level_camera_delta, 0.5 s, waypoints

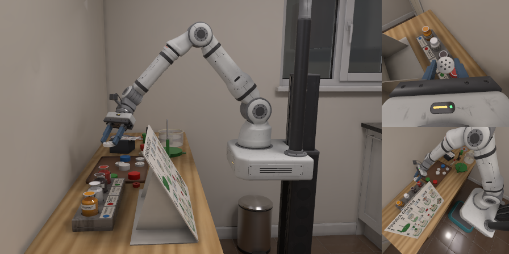R -305 304 1268, -29 68 -67, -91 1 41, 44. Base. Camera 513, 0 19 98, 100 -1 0

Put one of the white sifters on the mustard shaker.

R480555425499487500490 B500500500
